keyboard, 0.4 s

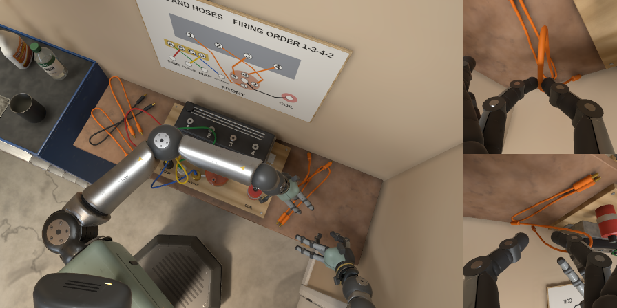R 319 1147 61, -10 74 66, -99 0 -14, 26, tips 0 -23 145, 23 102 129, 0 21 147, -23 102 129. L 215 1146 225, 43 90 10, -41 9 91, 2, tips 0 11 146, 23 -80 144, 0 -9 148, -23 -89 140. Base. Camera 1309, 0 96 29, 100 0 0

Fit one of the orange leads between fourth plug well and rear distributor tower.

R> x1 L> d14 r60 w5 i3 e13 l1 x2
